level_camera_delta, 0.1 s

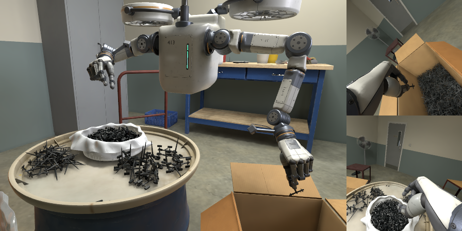R -231 99 808, 35 80 -48, -33 -37 -87, 13, tips 15 27 124, 15 67 125, 6 43 74, -10 40 66, -22 39 59. L 376 382 623, 10 97 -21, 2 21 98, 0, tips 15 -39 124, 16 -55 126, 6 -44 68, -10 -42 60, -22 -40 55. Camera 972, 0 26 97, 100 -1 0

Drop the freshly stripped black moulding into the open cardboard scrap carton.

R500500500500500500501t499499500i499500500m500500499r500500499l500500500 L500500500500500500500t500504500i500496500m500500500l500500500
